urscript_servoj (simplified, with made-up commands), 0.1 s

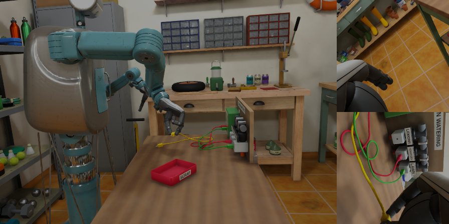R joints 98 18 -125 109 55 -104 103, 441 -213 89, -18 -60 -78, 96 -28 -1, 1, tips 15 36 124, 16 59 126, 7 45 63. L joints -9 36 2 144 24 -89 28, 341 284 87, -11 0 -99, -99 0 11, 96, tips 15 12 123, 21 -106 124, 4 -106 125. Torso joints 274. Base. Camera 394 -1218 371, 3 98 -20, 100 -4 -6
right: servoj([1.7187, 0.3062, -2.1893, 1.9091, 0.9516, -1.8115, 1.7931])
right: rq_move(253)
right: set_thumb([0.015, 0.036, 0.124])
right: set_index([0.016, 0.059, 0.126])
right: set_middle([0.007, 0.045, 0.063])
left: servoj([-0.1608, 0.6285, 0.0265, 2.5122, 0.4195, -1.5609, 0.4826])
left: rq_move(0)
left: set_thumb([0.015, 0.012, 0.123])
left: set_index([0.021, -0.106, 0.124])
left: set_middle([0.004, -0.106, 0.125])
set_torso([0.274])
set_base([0.000, 0.000, 0.0000])

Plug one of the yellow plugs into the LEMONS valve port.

right: servoj([1.7967, 0.3513, -2.1972, 2.0162, 0.8748, -1.7524, 1.7071])
right: rq_move(255)
right: set_thumb([0.016, 0.044, 0.122])
right: set_index([0.017, 0.051, 0.123])
right: set_middle([0.006, 0.045, 0.063])
